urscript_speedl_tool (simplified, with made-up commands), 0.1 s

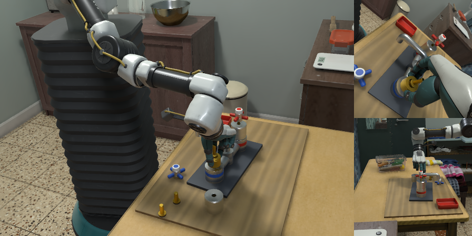R 63 591 797, 1 100 1, 41 -1 91, 30, tips 16 24 124, 24 69 126, 6 69 126, -10 42 56, -22 42 51. Base. Camera 682, -3 50 87, 100 7 0

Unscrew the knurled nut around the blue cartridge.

speedl(in_tool([0.000, 0.000, 0.000, 0.00, 0.00, 0.00]), a=5)
rq_move(216)
set_thumb([0.000, 0.000, 0.000])
set_index([0.000, 0.000, 0.000])
set_middle([0.000, 0.000, 0.000])
set_ring([0.000, 0.000, 0.000])
set_little([0.000, 0.000, 0.000])
set_base([0.000, 0.000, 0.00])
